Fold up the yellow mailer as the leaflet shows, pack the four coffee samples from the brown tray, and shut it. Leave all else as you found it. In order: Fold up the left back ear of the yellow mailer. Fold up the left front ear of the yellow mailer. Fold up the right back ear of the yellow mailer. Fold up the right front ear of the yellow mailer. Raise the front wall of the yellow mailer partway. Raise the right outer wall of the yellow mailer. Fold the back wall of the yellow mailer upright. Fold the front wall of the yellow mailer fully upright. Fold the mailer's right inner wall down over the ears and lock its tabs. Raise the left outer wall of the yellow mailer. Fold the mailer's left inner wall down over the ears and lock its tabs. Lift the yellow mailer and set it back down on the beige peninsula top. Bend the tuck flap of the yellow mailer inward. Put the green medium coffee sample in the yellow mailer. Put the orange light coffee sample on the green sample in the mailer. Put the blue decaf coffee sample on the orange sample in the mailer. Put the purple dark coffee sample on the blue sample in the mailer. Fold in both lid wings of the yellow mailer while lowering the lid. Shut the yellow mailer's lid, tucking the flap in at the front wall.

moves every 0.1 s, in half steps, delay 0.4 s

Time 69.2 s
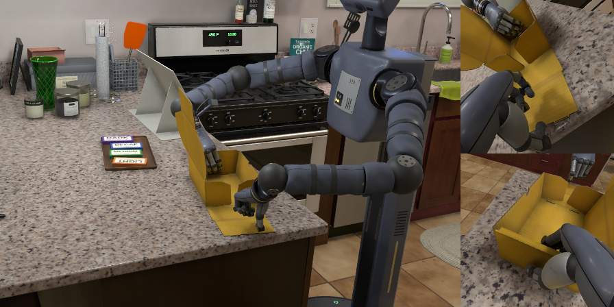C520 R499675688539591513533499406005t518537623i521557625m504558624r488556621l472558609e512620766 L526678595496599510535510407028t516482606i516423607m507456574r490460566l479461559e609627569

R503556508
hold
hold
R502556511
R502558513
R502560513
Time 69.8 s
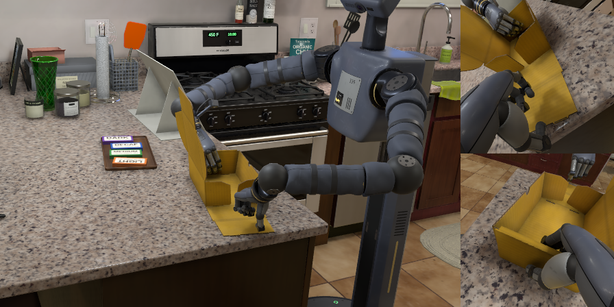C520 R498676688538591513533499406005t519537623i521557624m504558624r488556621l472558609e513621766 L526677595496599510535510407028t516482606i516423607m507456574r490460566l479461559e609627569

R502560513
hold
hold
R502562513
R502564513
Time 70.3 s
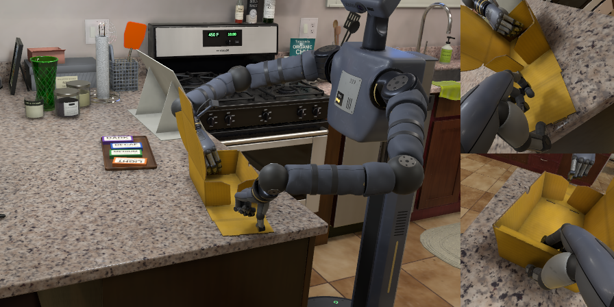C520 R498676687538592512533499406005t519537623i521557625m504558624r488556621l472558609e513621766 L526677595496599510535511407028t516482606i516423607m507456574r490460566l479461559e609627569

R503564515
R503566515 L489506498
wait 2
R489508498501500497500
hold
Rt498513495i499492497m500498499l501498500
Rr500499500
